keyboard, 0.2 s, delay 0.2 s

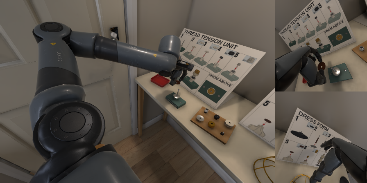R 513 243 155, 0 100 0, 98 0 22, 96, tips 17 -13 122, 29 106 123, 6 107 125, -18 107 121. L 191 364 468, -1 100 -3, -68 -2 -74, 13, tips 17 -26 108, 26 -66 109, 6 -44 68, -13 -41 60. Camera 470, 0 67 74, 100 0 0

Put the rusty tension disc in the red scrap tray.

L> a10 f1 w29 k1 q7 x13
